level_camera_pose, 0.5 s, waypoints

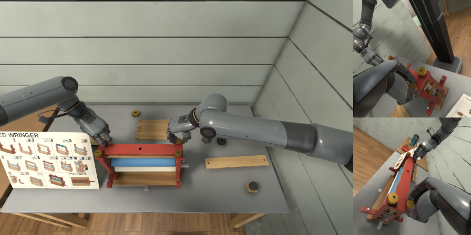R 7 565 350, 0 100 -1, -97 1 25, 15, tips 14 29 123, 25 62 124, 6 60 125, -13 41 58. L -295 565 348, 0 100 1, -88 0 47, 15, tips 18 -31 123, 25 -62 124, 6 -63 125, -13 -41 59. Base. Head 0 50. Camera 850, 0 77 64, 100 0 0
R502641338500600499403501525015t500500500i500500500m500500500r500500500 L426641337500600501412500547015t500500500i500500500m500500500r500500500 B500500500 E500500

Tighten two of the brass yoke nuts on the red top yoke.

R502641338500600500420500560001t509533486i499483494m500483491 L426641337500600501435499576001t502469486i499517493m500518491r500498497
